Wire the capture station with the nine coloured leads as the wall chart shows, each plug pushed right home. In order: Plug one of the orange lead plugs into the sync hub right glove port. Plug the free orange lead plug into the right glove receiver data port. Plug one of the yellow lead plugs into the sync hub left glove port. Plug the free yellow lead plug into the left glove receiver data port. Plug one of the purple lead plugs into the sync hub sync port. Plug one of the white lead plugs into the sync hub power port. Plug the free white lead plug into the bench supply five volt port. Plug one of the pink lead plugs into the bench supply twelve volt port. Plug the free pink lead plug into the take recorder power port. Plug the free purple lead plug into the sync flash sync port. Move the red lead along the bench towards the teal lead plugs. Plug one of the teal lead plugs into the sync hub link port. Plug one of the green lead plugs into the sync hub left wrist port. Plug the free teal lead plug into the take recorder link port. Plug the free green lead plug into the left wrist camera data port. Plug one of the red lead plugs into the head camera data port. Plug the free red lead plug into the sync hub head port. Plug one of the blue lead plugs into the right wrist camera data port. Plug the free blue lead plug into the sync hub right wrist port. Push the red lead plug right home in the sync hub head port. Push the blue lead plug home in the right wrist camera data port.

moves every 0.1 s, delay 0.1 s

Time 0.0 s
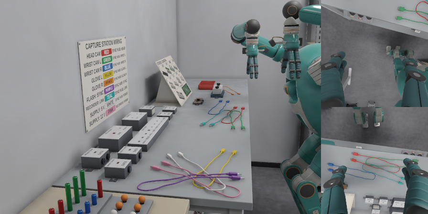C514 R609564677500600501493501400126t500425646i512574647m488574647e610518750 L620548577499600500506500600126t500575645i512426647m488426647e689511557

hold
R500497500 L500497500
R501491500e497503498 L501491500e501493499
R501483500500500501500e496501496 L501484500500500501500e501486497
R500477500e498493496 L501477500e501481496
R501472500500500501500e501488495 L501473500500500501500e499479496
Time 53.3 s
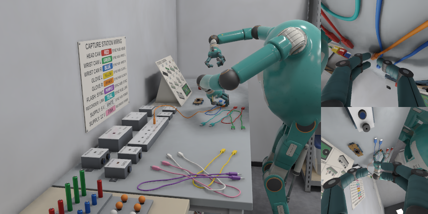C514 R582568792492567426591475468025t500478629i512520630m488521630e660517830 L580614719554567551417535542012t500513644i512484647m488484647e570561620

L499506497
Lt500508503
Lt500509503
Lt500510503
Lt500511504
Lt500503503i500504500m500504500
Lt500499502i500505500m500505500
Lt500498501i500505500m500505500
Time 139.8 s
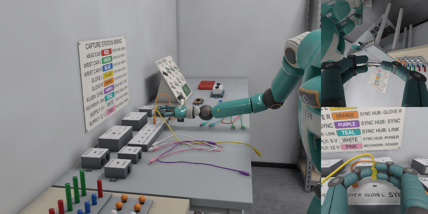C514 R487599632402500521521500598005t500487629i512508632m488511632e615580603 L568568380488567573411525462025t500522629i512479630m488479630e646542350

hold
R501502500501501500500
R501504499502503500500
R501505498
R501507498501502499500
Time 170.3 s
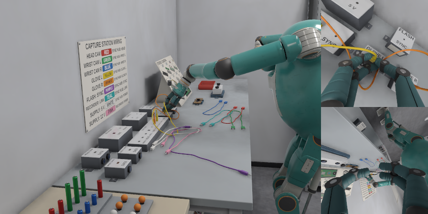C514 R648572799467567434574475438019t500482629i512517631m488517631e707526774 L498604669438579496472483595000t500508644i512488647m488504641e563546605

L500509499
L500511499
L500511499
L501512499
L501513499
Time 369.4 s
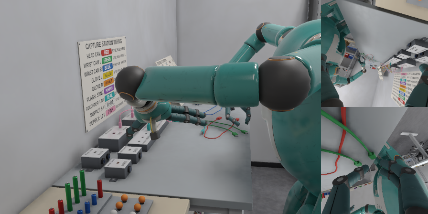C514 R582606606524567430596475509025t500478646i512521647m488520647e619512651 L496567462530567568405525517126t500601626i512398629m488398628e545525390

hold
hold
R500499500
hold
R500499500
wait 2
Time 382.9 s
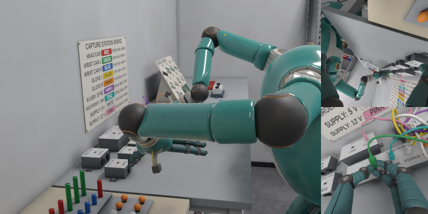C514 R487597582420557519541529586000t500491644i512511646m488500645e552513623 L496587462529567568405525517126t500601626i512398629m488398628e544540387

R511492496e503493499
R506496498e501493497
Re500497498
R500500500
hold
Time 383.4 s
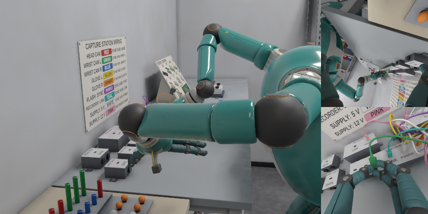C514 R490595581420557519541529586000t500491644i512511646m488500645e553511622 L496587462529567568405525517126t500601626i512398629m488398628e544540387

hold
hold
hold
hold
hold
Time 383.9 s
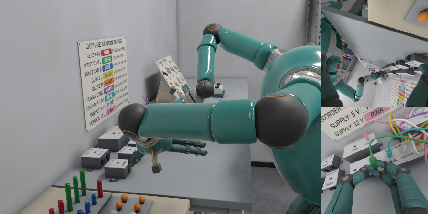C514 R490595581420557519541529586000t500491644i512511646m488500645e553511622 L496587462529567568405525517126t500601626i512398629m488398628e544540387

hold
hold
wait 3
R501497496
R502493491
R502490486
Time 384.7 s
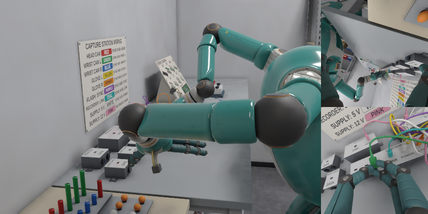C514 R490594579420557519541529586000t500491644i512511646m488500645e552510621 L496587462529567568405525517126t500601626i512398629m488398628e544540387

R503489484
R503490486
R502492489
R501496494
hold
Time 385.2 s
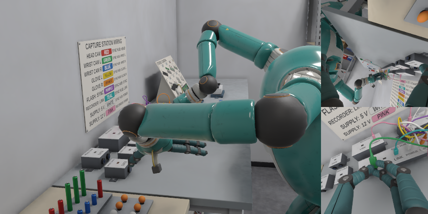C514 R492589573420557519541529586000t500491644i512511646m488500645e551507617 L496587462529567568405525517126t500601626i512398629m488398628e544540387

hold
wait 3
R500496500e503507509 L500496500e500500500
R500486500e508520522 L500488500e501496500
R500477500500500501500 L500478500500500501500e502490500
R500471501501500502500e515517521 L500472501500500502500e503487500
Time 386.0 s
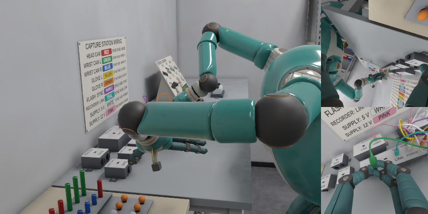C514 R492584572420557519542529586000t500491644i512511646m488500645e553510623 L496583462529567568404524517126t500601626i512398629m488398628e544538387

R500470499e517529524 L500472500e503487501
R500475503500500500500t500505498i500496499m500499499e518520515 L500475500500500500500e502489502
R500480502t500504498i500497499e516509506 L500479501e502491503
R501486499m500499500e515512503 L500485500e501493505
R500496499499500499500e516516500 L500493500499500499500e500497507
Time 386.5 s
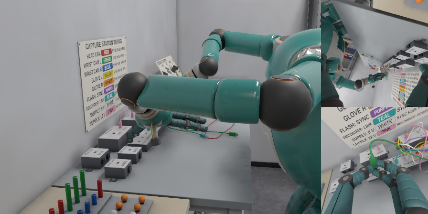C514 R492569573419556519541529587000t500491644i512511646m488500645e562519630 L496568462528567568404523517126t500601626i512398629m488398628e545531388

R500506500499500498500t500504499e512521499 L500503501499500498500e499502506
R500508500e505517500
Ri500496499
hold
Rt500505498
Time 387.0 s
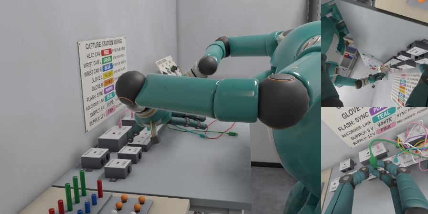C514 R492571573421558519541529586000t500491645i512510646m488500645e565525630 L496569462530567568405525516126t500601626i512398629m488398628e545532390

hold
Ri500496499m500498499
Re503516501
Re506532501
Re506537499 L500500500
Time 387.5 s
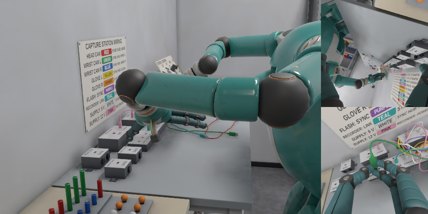C514 R492571572421558519541529586000t500491645i512511646m488500645e566532630 L496569462529567568405525516126t500601626i512398629m488398628e545532390

Ri500495498e506537497
Re507538494
Re507538491
Re507538489
Ri500496499e507537487
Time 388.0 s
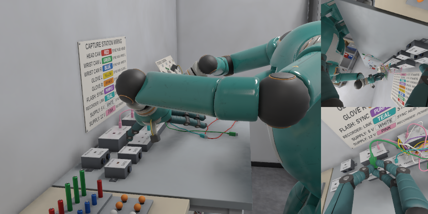C514 R492571572420558519541529586000t500491645i512510646m488500645e570553627 L496569462529567568405525516126t500601626i512398629m488398628e545532390

Re505526489
R500500500
R500500500
hold
hold
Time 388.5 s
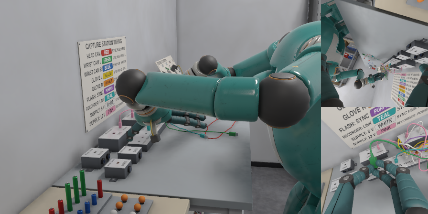C514 R492571573420557519541529586000t500491645i512510646m488500645e572560624 L496569462529567568405525516126t500601626i512398629m488398628e545532390

R503502497496503498500e496497499
R506505494492506496500e492493498
R509508491487510493500e489490496
R511510488483513491500e488490494
R512511487481515490500e489490494
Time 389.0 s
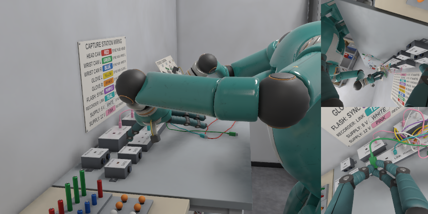C514 R497575568431571517559540570000t500491645i512510646m488500645e568556623 L496569462529567568405525516126t500601626i512398629m488398628e545532390

R513512487481515489500e491491496
R513512487481515489500e493491498
R513513488481515490500e496492501
R512514488481515490500e499498501
R512517489481515489500e504509499
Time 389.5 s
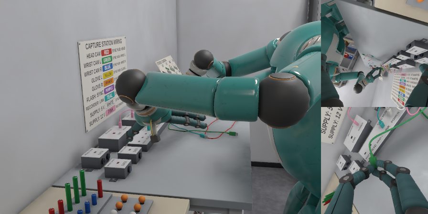C514 R504583561452588506584543533000t500491645i512510646m488500645e565552622 L496569462529567568405525517126t500601626i512398629m488398628e545532390

R512520489480515490500
R511522490480515490500
R510524491481515490500
R510524491481514490500
R510525491483513491500
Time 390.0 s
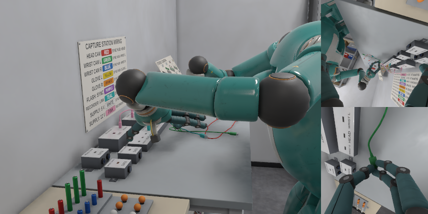C514 R511596556470594484595529493000t500491645i512510646m488500645e572565620 L496569462529567568405525516126t500601626i512398629m488398628e545532390

R508525493485512492500
R505524495490508495500
R503523498495504498500
R501519499
R500516500
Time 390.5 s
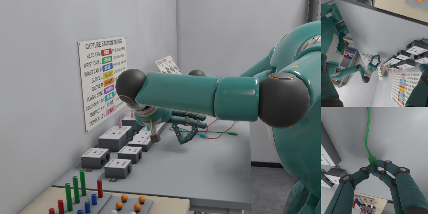C514 R513607553474593474596521480000t500491645i512510646m488500645e579573619 L496569462529567568405525516126t500601626i512398629m488398628e545532390

R500511500
R500506501
R500502501500500500500
hold
R500500500
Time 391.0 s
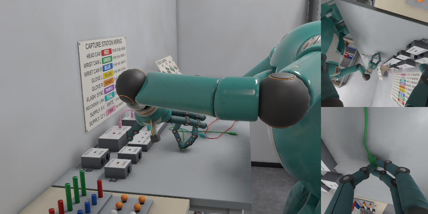C514 R513611554475593475596521480000t500491645i512510646m488500645e580574619 L496569462529567568405525516126t500601626i512398629m488398628e545532390

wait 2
Rt500504499
Rt500501500i500499500m500499500
Rt500499500i500501500m500501500
Rt500498500i500503500m500502500
Rt500497500i500504500m500504500
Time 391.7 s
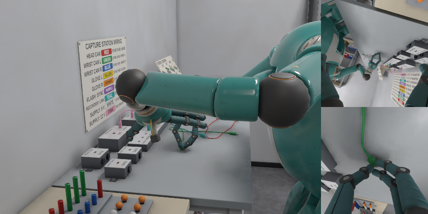C514 R513611554475593475596521480000t500490645i512511646m488501645e580574619 L496569462529567568405525516126t500601626i512398629m488398628e545532390

Rt500493500i500507500m500511501
Rt500491500i500509500m500517501
Rt500492500i500506500m500515501
hold
hold
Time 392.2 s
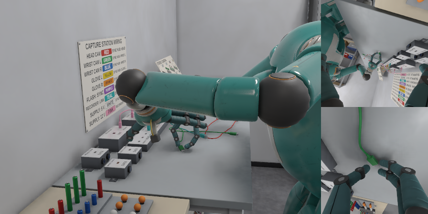C514 R513611554474593475596521480022t500480645i512520646m488518646e580574619 L496569462529567568405525517126t500601626i512398629m488398628e545532390

hold
Rm500501500
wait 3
R500497500
R500495500
R499493501497500498500
R499492502494500496500
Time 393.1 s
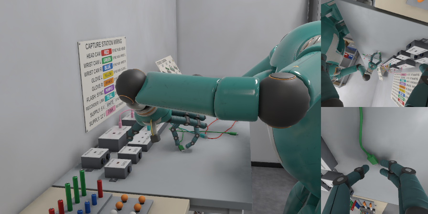C514 R513609554475593474596520480024t500479646i512520646m488520646e580574619 L496569462529567568405525517126t500601626i512398629m488398628e545532390

R499494504490500494500
R499497506486500493500
R499498507484499492500
R498498507484499492500
R498498506485500492500
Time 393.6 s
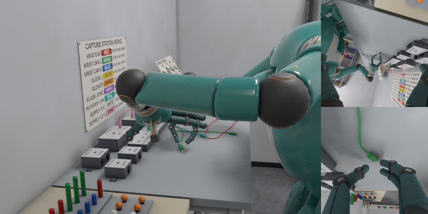C514 R513607556488587453598502478024t500479646i512520646m488520646e582574621 L496569462529567568405525516126t500601626i512398629m488398628e545532390

R498499505485500491500
R498499505484499491500
R499498506485499492500
R499498505488500494500
R499499503491500495500
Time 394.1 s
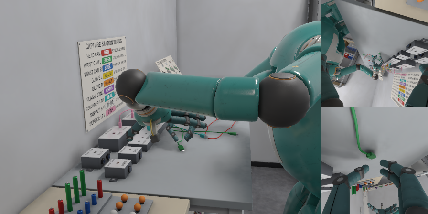C514 R512605559502572430596480481024t500479646i512520646m488520646e582575619 L496569462529567568405525516126t500601626i512398629m488398628e545532390

R500500502495500497500
R500500501498500499500
hold
hold
R499504499504496501500t500499500i500501500m500501500
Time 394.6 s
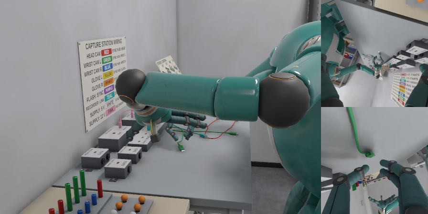C514 R512605559504567425595475483024t500479646i512520646m488520646e582576619 L496569462529567568405525516126t500601626i512398629m488398628e545532390

R498507498509492501500
R497509497511490502500
R498511497512489502500
R499511497510492501500
R499510498506495501500
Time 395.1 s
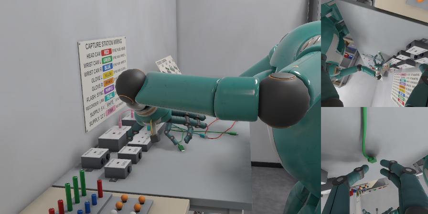C514 R511610558513578439598480495026t500478646i512521646m488521646e574571616 L496569462529567568405525516126t500601626i512398629m488398628e545532390

R499508499
R500506500
R500504500
hold
hold
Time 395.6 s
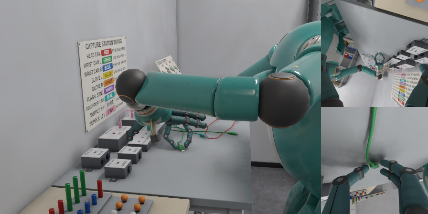C514 R511613558514580442598481497025t500479645i512521646m488521646e573572615 L496569462529567568405525517126t500601626i512398629m488398628e545532390

Rt500503500i500496500m500496500
Rt500504500i500495500
Rm500496500
Rt500504500i500495500m500496500
Rt500504500i500495500m500496500
Ri500495500m500496500
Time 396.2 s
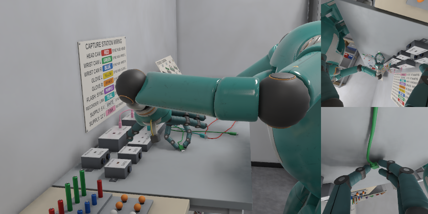C514 R511613558514581442598481497015t500484645i512516647m488515646e573572615 L496569462529567568405525517126t500601626i512398629m488398628e545532390

Rt500504500i500495500m500496500
Rt500499500i500499499m500496500
Rm500495500
Ri500499499m500495500
Ri500499500m500495500
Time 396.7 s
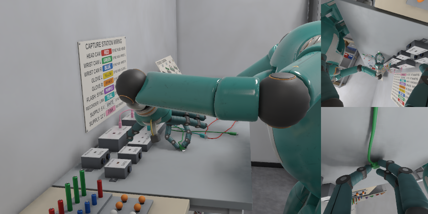C514 R511613558514580442598481497011t500485645i512516647m488509646e573572615 L496569462529567568405525516126t500601626i512398629m488398628e545532390

Ri500499500m500498500
Rt500511496i500491497m500493496
Rt500522490i500482493m500485492
Rt500529483i500476488m500479488
R500498501t500525485i500474488m500485492
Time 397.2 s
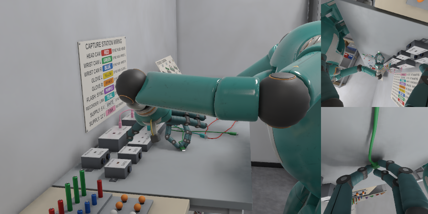C514 R511613558514580442598481497000t500490644i512515646m488499642e573572615 L496569462529567568405525516126t500601626i512398629m488398628e545532390

R501493501t500523486i500473487m500488493
R500485501501499501500t500520489i500474488m500491495e498497502
R500480502504497503500t500514493i500478490m500495498e497494503
R500479504508494507500t500508497i500482493m500500501
R500478506511490511500t500507498i500484494m500501501
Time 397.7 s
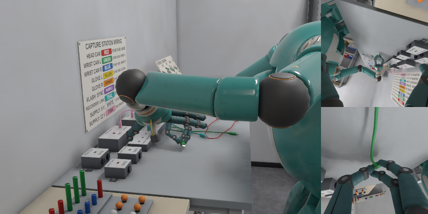C514 R511606559513583446599485499000t500491643i512516647m488496642e572569617 L496569462529567568405525517126t500601626i512398629m488398628e545532390

R501479508514487514500
R501479509516486515500t500509496m500499499
R501480510517485516500
R501481510517485516500
R502482510517485516500
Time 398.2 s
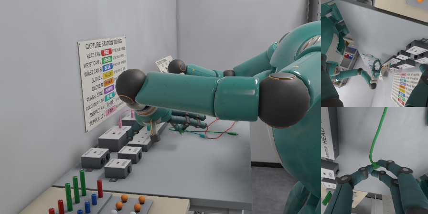C514 R511595564496596473596510524000t500489644i512515647m488497642e570559623 L496569462529567568405525517126t500601626i512398629m488398628e545532390

R500482510517485516500
R498484511517486516500
R495488512517486516500
R492491513517485515500
R491493514517486515500
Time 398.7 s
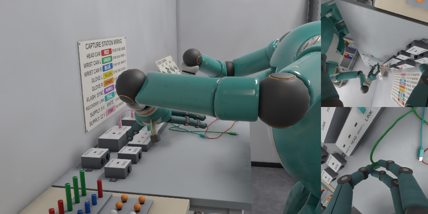C514 R508586572466594501576527559000t500489644i512515647m488497642e571551629 L496569462529567568405525517126t500601626i512398629m488398628e545532390

R489496515516487515500
R487499514515487515500
R483507513513488513500
R479514511510491510500
R475519509508493508500
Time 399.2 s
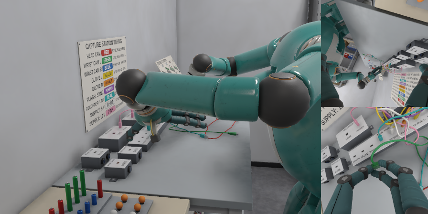C514 R500587579443581513555526580000t500489644i512515647m488497642e575550633 L496569462529567568405525517126t500601626i512398629m488398628e545532390

R475521507506495506500t500511495i500483493m500497499
R482517505504497504500
R489510503502498502500t500514494i500480492m500495498
R495505501501499501500t500513494i500481492m500496498
Rt500509496i500484494m500499500
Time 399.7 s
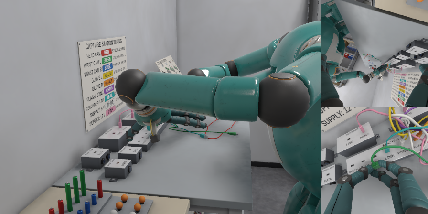C514 R490595581435575515546524585000t500489644i512515647m488496642e575553631 L496569462529567568405525516126t500601626i512398629m488398628e545532390

hold
hold
R494502501500501500500t500510496 L500500500
R487503503501503500500
R481505504502504499500
